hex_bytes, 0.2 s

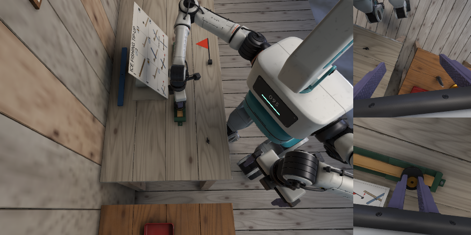R -24 1009 499, 0 100 0, 16 0 -99, 23. L 242 752 84, 0 100 0, 52 0 -86, 128. Base. Camera 1074, -4 92 38, 100 4 0

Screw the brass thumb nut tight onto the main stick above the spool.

7FF8058007FB802CE0FFB800800800800800800000800800800
